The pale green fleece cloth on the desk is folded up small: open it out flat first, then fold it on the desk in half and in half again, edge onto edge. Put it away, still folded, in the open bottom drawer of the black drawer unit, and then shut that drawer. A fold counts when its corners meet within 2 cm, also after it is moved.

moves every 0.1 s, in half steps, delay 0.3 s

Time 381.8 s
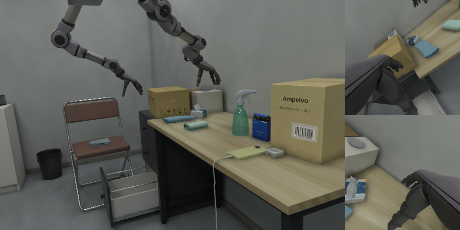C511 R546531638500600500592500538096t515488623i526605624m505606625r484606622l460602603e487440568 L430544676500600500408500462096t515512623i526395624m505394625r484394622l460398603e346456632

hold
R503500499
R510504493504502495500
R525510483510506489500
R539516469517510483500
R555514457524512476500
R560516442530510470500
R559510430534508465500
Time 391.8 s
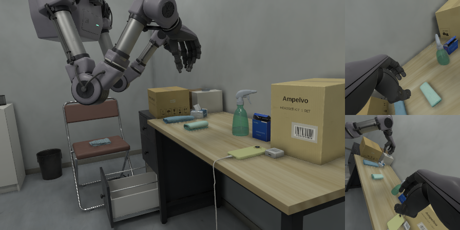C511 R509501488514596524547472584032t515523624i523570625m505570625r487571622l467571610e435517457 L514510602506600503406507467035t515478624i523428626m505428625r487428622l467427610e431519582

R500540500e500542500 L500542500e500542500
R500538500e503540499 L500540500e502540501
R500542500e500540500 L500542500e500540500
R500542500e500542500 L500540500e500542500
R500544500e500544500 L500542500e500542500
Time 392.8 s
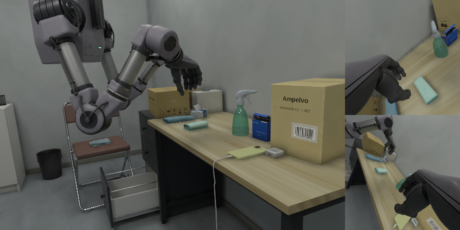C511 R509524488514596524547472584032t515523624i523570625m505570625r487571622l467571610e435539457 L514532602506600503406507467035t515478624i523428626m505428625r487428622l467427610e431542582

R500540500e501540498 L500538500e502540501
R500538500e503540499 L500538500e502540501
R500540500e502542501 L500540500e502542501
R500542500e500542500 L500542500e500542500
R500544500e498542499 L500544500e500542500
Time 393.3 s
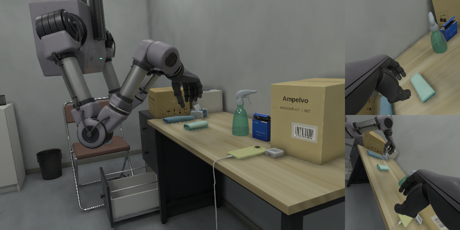C511 R508535488514596524547472584032t515523624i523570625m505570625r487571622l467571610e435551457 L514544602506600503406507467035t515478624i523428626m505428625r487428622l467427610e431553582

R500540500e500542500 L500542500e500542500
R500536500e505540498 L500536500e504542500
R500528500e508538497 L500528500e512540499
R500522500e505528498 L500520500e509530500
R500514500e503516499 L500514500e503516499
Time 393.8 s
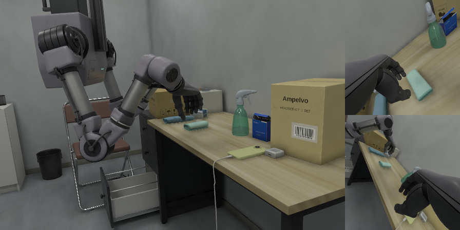C511 R508546488514596524547472584032t515523624i523570625m505570625r487571622l467571610e435562457 L514555602506600503406507467035t515478624i523428626m505428625r487428622l467427610e431564582

R500508500 L500508500e498506499
hold
hold
L502506501
L510522498498494504500
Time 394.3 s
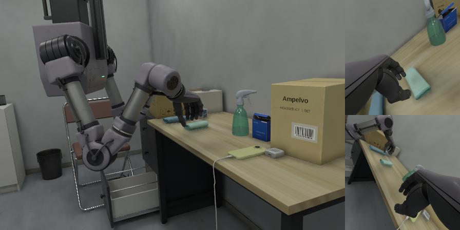C511 R508550488514596524547472584032t515523624i523570625m505570625r487571622l467571610e436568457 L514559602507600503406507467035t515478624i523428626m505428625r487428622l467427610e433571582

L517542497497488505500
L525558494497484507500
L526572492496482509500
L519562493497488505500
L510548498
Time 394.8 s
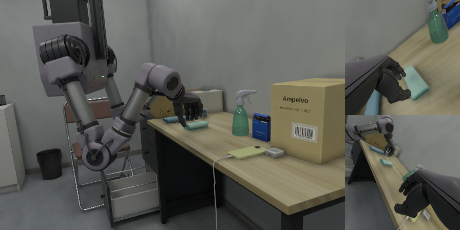C511 R509551488514596524547472584032t515523624i523570625m505570625r487571622l467571610e436568457 L516565601504600502408504461035t515478624i523428626m505428625r487428622l467427610e432571581

L502532501
L499522502
L500512500
hold
hold
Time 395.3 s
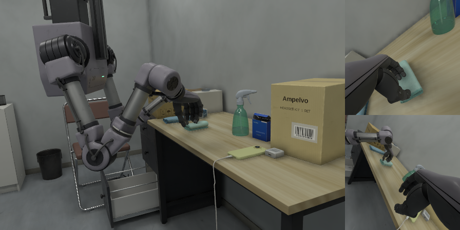C511 R508551488514596524547472584032t515523624i523570625m505570625r487571622l467571610e436568457 L519578601500600500411500455035t515478624i523428626m505428625r487428622l467427610e430571577

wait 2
L502502501t500499500i500501500r500503500l501503500
L504502502t500494499i500504499m500501499r501506500l501506500
L505500503t501488498i500506499m500503499
L505500503t501485497i499508498m500504499
L504500502m500504500r500502500l500502500
L504500502t500493498i500505499m500504500r500503500l501503500
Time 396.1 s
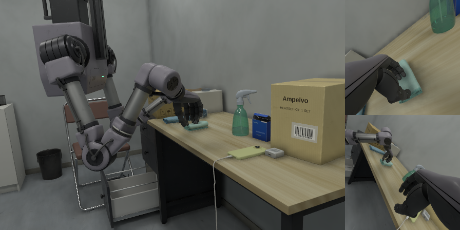C511 R508551488514596524547472584032t515523624i523570625m505570625r487571622l467571610e436568457 L520580601500600500411500455034t515477624i523429625m505428625r487430622l467430610e429571578

Lt500496499i500503500m500503500r500503500
Lt500497500i500503500m500503500r500503500l501503500
Lt500497500i500503500m500503500r500503500
Lt500497500i500503500m500503500l501503500
Lt500497499i500503500m500503500r500503500
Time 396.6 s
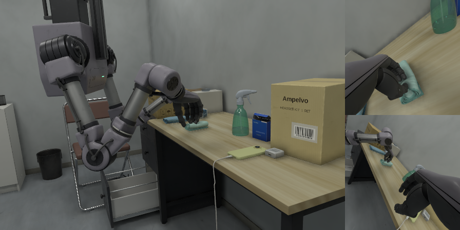C511 R508551488514596524547472584032t515523624i523570625m505570625r487571622l467571610e436568457 L521579601500600500411500455011t516462621i522438624m505434624r488436622l468435610e430571579

Lt500498500r500503500l501503500
Lt500502501r500503500l501503500
Lt500504502i500499501
Lt499505502r500502500
Ll500501500
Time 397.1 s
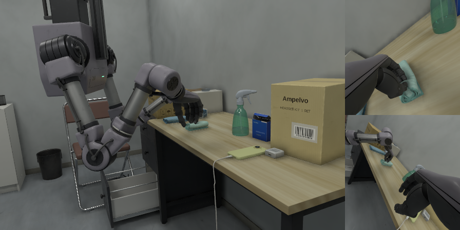C511 R508551488514596524547472584032t515523624i523570625m505570625r487571622l467571610e436568457 L521579601500600500411500455004t516459621i521442624m505438624r488440622l469439610e430571579

Lm500500501r500502500l500501500
Ll500502500
Lm500501500
L502500501t501495499i500503499m500502499r500501500
L505500503t501490497i500505499m500504499
L507500503t501489496i500506498
L507498503r500501500l500501500
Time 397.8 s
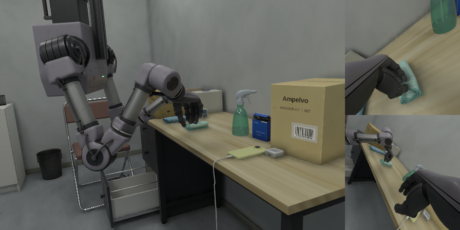C511 R508551488514596524547472584032t515523624i523570625m505570625r487571622l467571610e436568457 L521579601500600500411500455009t515464623i522441625m505438625r488444622l470443610e430571579

Lt501493498i500505499m500502500
L502498501499498502500
hold
L500500500500500500500t501492497i500506498m500502499r500502500l500502500
hold
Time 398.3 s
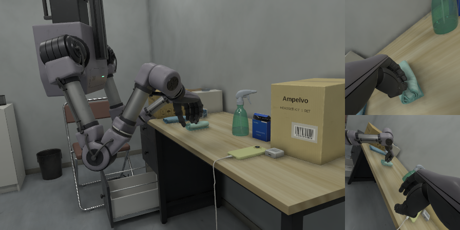C511 R509551488514596524547472584032t515523624i523570625m505570625r487571622l467571610e436568457 L522579602500600500411500455001t516459622i521443624m505442624r489445622l470444610e431571580

Lt501491497m500502499
hold
hold
L504484502
L507466503
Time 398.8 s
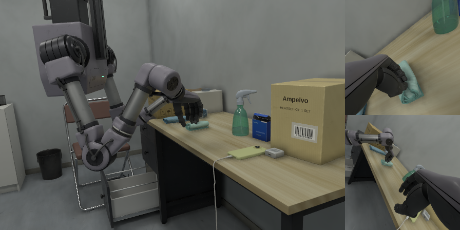C511 R508551488514596524547472584032t515523624i523570625m505570625r487571622l467571610e436568457 L522579602500600500411500455001t516459623i521443625m505443624r489447622l470446610e431571580

L513450506
L516438508i499507498
L525434516501500498500
L537434524502502496500
L549436536503504495500m500502500r500501500l500501500
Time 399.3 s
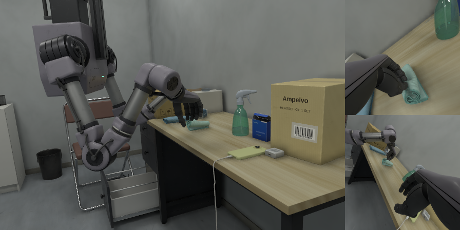C511 R508551488514596524547472584032t515523624i523570625m505570625r487571622l467571610e436568457 L524571603500600500411500455000t516458623i521443625m505443624r489447622l470446610e436570580

L559438543503504493500
L562444547504502491500
L566444548504502491500t501491497m500503499
L564444547504504491500
L564442547504504491500i499507498
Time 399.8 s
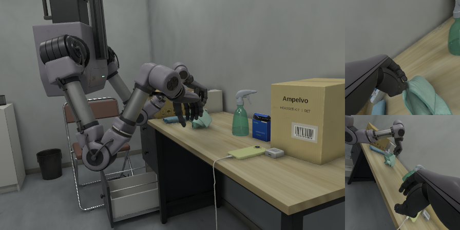C511 R508551488514596524547472584032t515523624i523570625m505570625r487571622l467571610e436568457 L536555611504600502410505457000t516459623i521443625m505444625r489448622l471447610e451563591

L566442548505504489500
L567444547505504489500t501490496i499508497
L563446545504504491500r500501500l500501500
L561446544504504491500
L552452540504502491500
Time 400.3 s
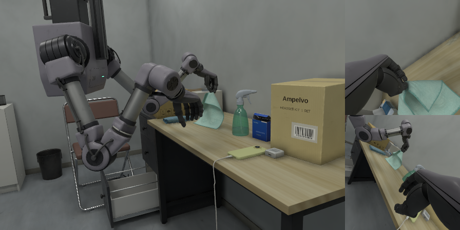C511 R509551488514596524547472584032t515523624i523570625m505570625r487571622l467571610e436568457 L553540624512599506409514460000t515459623i521443625m505444625r489448622l471447610e466552603

L539466529503502493500
L522482515
hold
hold
hold
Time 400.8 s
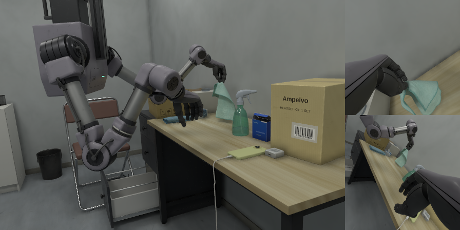C511 R509551488514596524547472584032t515523624i523570625m505570625r487571622l467571610e436568457 L567528634519598508409520463000t515458623i521443625m505444625r489449622l471448610e476539608

hold
hold
hold
hold
hold
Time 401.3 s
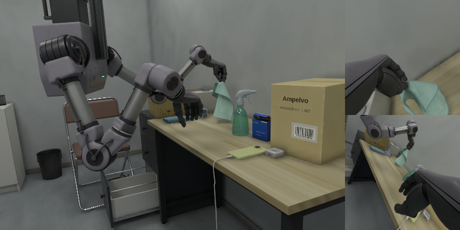C511 R508551488514596524547472584032t515523624i523570625m505570625r487571622l467571610e436568457 L567528634519598508409521463000t515458623i521443625m505444625r489449622l471448610e476539608

hold
hold
hold
hold
hold
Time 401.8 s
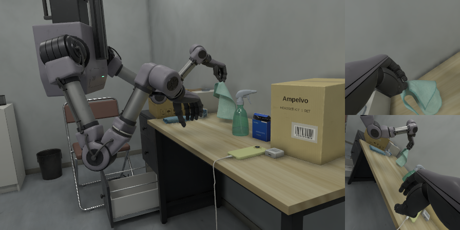C511 R508551488514596524547472584032t515523624i523570625m505570625r487571622l467571610e436568457 L567528634519598508409521463000t515458623i521443625m505444625r489449622l471448610e476539608

hold
hold
hold
hold
hold
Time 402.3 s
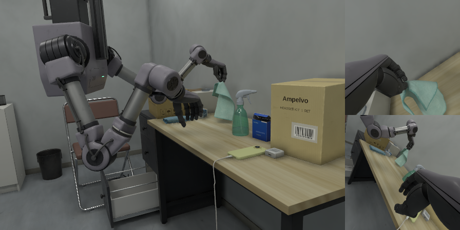C511 R508551488514596524547472584032t515523624i523570625m505570625r487571622l467571610e436568457 L567528634519598508409521463000t515458623i521443625m505444625r489449622l471448610e476539608

hold
hold
hold
hold
hold
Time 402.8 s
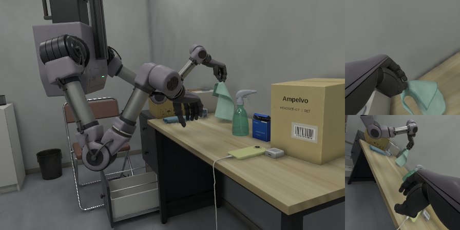C511 R508551488514596524547472584032t515523624i523570625m505570625r487571622l467571610e436568457 L567528634519598508409521463000t515458623i521443625m505444625r489449622l471448610e476539608

hold
hold
hold
hold
hold
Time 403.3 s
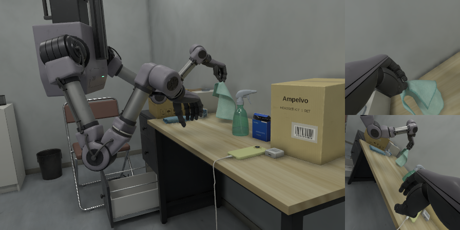C511 R508551488514596524547472584032t515523624i523570625m505570625r487571622l467571610e436568457 L567528634519598508409521463000t515458623i521443625m505444625r489449622l471448610e476539608

hold
hold
hold
hold
hold
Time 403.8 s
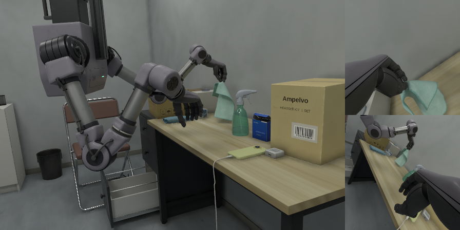C511 R508551488514596524547472584032t515523624i523570625m505570625r487571622l467571610e436568457 L567528634519598508409521463000t515458623i521443625m505444625r489449622l471448610e476539608

hold
hold
hold
hold
hold
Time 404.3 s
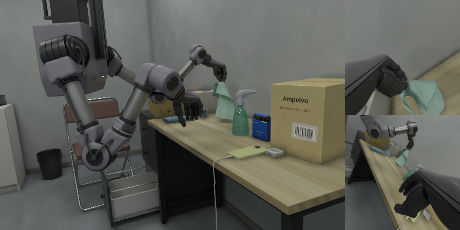C511 R508551488514596524547472584032t515523624i523570625m505570625r487571622l467571610e436568457 L567528634519598508409521463000t515458623i521443625m505444625r489449622l471448610e476539608

hold
hold
hold
hold
hold
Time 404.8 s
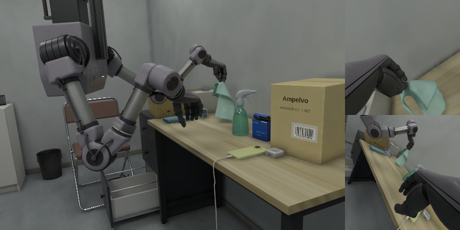C511 R508551488514596524547472584032t515523624i523570625m505570625r487571622l467571610e436568457 L567528634519598508409521463000t515458623i521443625m505444625r489449622l471448610e476539608

hold
hold
hold
hold
hold
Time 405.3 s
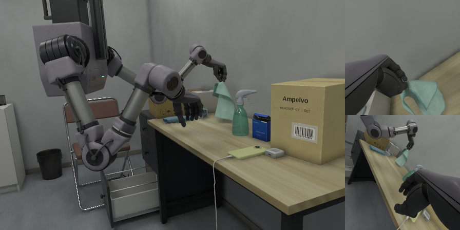C511 R508551488514596524547472584032t515523624i523570625m505570625r487571622l467571610e436568457 L567528634519598508409521463000t515458623i521443625m505444625r489449622l471448610e476539608

hold
hold
hold
hold
hold
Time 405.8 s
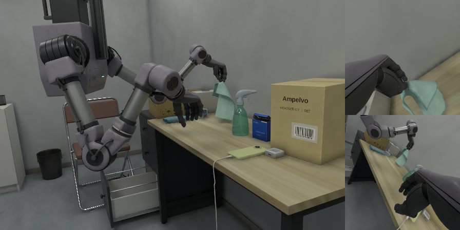C511 R508551488514596524547472584032t515523624i523570625m505570625r487571622l467571610e436568457 L567528634519598508409521463000t515458623i521443625m505444625r489449622l471448610e476539608

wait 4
L489514495
L476530489
L464550483
L457558480
L450560479
L448554478
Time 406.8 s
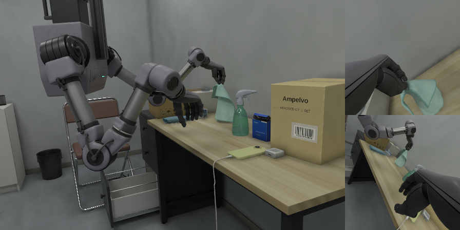C511 R509551488514596524547472584032t515523624i523570625m505570625r487571622l467571610e436568457 L564532633519598508409521463000t515458623i521443625m505444625r489449622l471448610e474542608

L448548478497500501500
L447546477496500503500
L448544480498500504500
L446544479497500505500
L446542479
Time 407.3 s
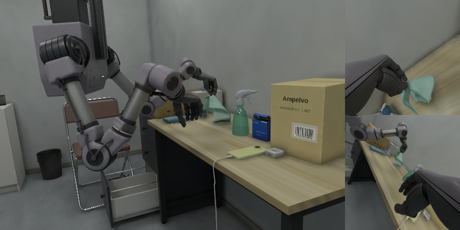C511 R508551488514596524547472584032t515523624i523570625m505570625r487571622l467571610e436568457 L551546627519598507410521463000t515458623i521443625m505444625r489449622l471448610e459555609

L446540479498500504500
L447542477498500504500
L447542477498500504500
L445542476498500504500
L446540479499500506500
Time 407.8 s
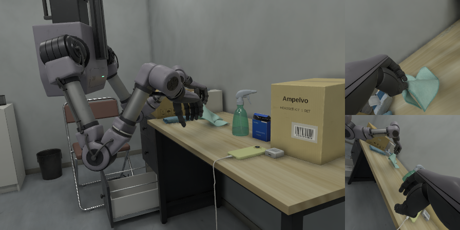C511 R508551488514596524547472584032t515523624i523570625m505570625r487571622l467571610e436568457 L536557621516598506409517462000t515458623i521443625m505444625r489449622l471448610e443563608

L449538481497500507500
L452534480496500509500
L451532482496500509500
L452530480497500512500
L452530480497500512500
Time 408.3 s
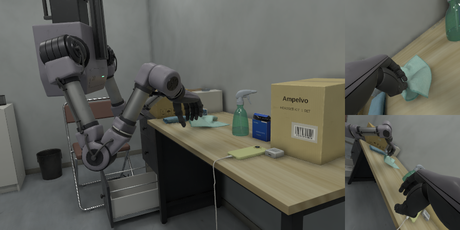C511 R508551488514596524547472584032t515523624i523570625m505570625r487571622l467571610e436568457 L522568615512599504408512462000t515458623i521443625m505444625r489449622l471448610e428569603

L454530481495500511500
L458526485496500509500
L469518490t501490497
L482508492498500504500t501497499i500503499m500498500r500495500l499495500
L492502494t500509501i501493500m500491501r499488500l497487500
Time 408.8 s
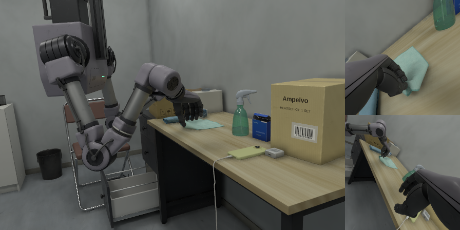C511 R509551488514596524547472584032t515523624i523570625m505570625r487571622l467571610e436568457 L509576610502600501408503462000t515459623i521443625m505444625r489449622l471448610e417571598

L495498497t500517501i501487500m500486500r499485500l497483500
L494498499t499519501i501486500m500488500r499489500l498489500
L492498498t499512501i501491500m500493500r499490500l498492500
L495494497500502500500i500497500
L500474496500506500500
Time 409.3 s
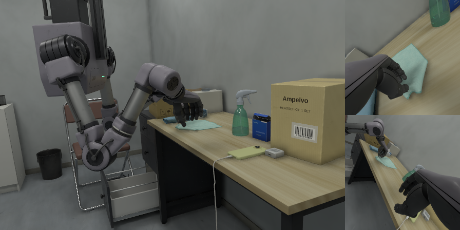C511 R509551488514596524547472584032t515523624i523570625m505570625r487571622l467571610e436568457 L505577608500600500408500461019t515469624i522435625m505434625r488437622l468434610e413572596

L505452494500512500500
L512438484501520498500
L519436469499528497500
L522454453498532495500
L524472443496534494500
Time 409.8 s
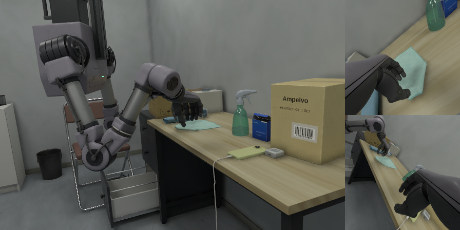C511 R508551488514596524547472584032t515523624i523570625m505570625r487571622l467571610e436568457 L505571607500600500405500467033t515477625i523429625m505430625r487429622l467429610e416571597

L525482437497536492500
L527486438497536492500
L528486436497536492500
L527486438497536492500
L528486436497536492500
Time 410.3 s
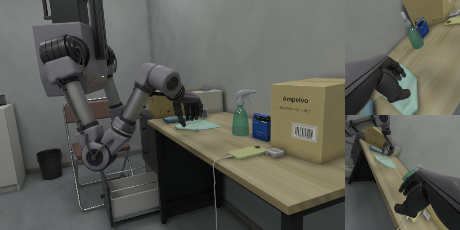C511 R508551488514596524547472584032t515523624i523570625m505570625r487571622l467571610e436568457 L511561593506600498400506497033t515477625i523429625m505430625r487429622l467429610e428571588

L526488439496534494500
L523488447496530494500
L518490462498522495500
L509496480499512497500
hold
